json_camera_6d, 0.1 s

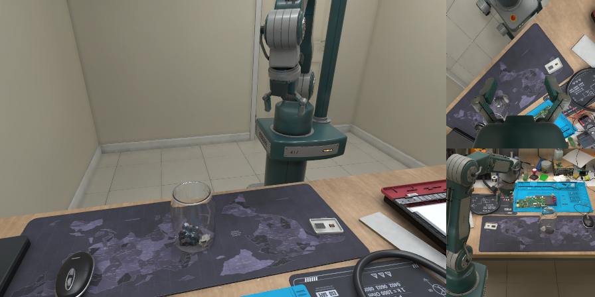R 150 -89 668, 14 74 66, 88 21 -43, 70. Camera 1232, 0 -90 -44
{"arm": {"position": [0.150, -0.089, 0.668], "rotation": [0.450, -0.639, 0.624, 0.881, 0.205, -0.426], "gripper": 0.070}}

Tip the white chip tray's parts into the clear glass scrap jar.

{"arm": {"position": [0.173, -0.049, 0.657], "rotation": [0.559, -0.657, 0.506, 0.796, 0.256, -0.548], "gripper": 0.070}}
